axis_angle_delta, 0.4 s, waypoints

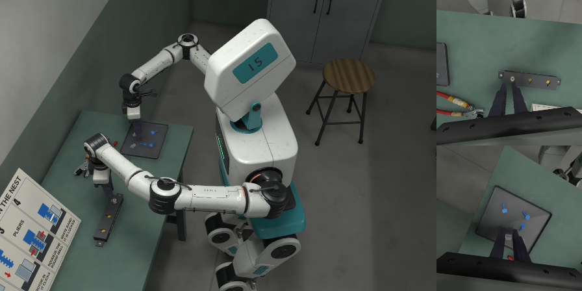R 414 -348 40, -1 1 -100, 6 100 1, 18. L 538 -45 78, 1 -5 -100, 13 99 -5, 16. Base. Camera 372 962 1403, -14 -65 -75, -98 20 2

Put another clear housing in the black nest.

right position: 0.6 3.7 2.4; rotation: 0.17 0.23 -0.96 28.9; gripper: 0.0
left position: -2.4 -1.1 1.4; rotation: -0.22 0.11 0.97 38.2
base: 0.0 0.0 0.0
